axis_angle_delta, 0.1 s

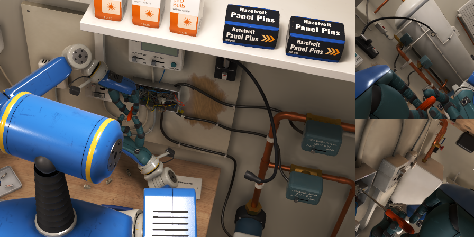R 586 -77 295, 23 7 97, 17 98 -11, 11, tips 16 28 124, 15 65 126, 6 44 74. L 611 -80 305, -7 -27 -96, 4 96 -27, 0, tips 15 -36 124, 16 -57 125, 7 -45 63. Camera -590 -215 1515, 70 0 -71, 6 -100 6

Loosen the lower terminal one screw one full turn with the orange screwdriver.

right position: 0.1 -0.1 0.0; gripper: 1.1; thumb: 0.0 0.0 0.0; index: -0.1 0.1 0.0; middle: 0.0 0.0 0.0
left position: 0.1 -0.1 0.1; thumb: 0.1 -1.1 -0.4; index: 0.2 1.1 -0.4; middle: 0.0 0.0 0.0
